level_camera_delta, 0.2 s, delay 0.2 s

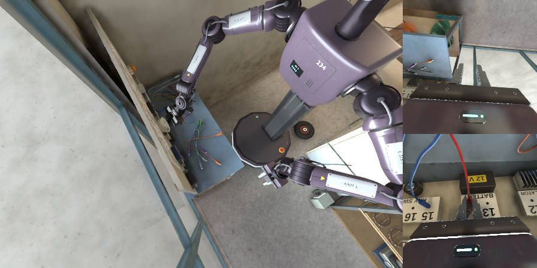R -236 1019 393, -55 78 -32, 51 1 -86, 11. L 264 959 82, -26 96 -15, 50 0 -87, 30. Base. Camera 1125, -4 95 32, 100 4 0

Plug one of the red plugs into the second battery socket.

R495497494504509491489 L500501499 B500500500
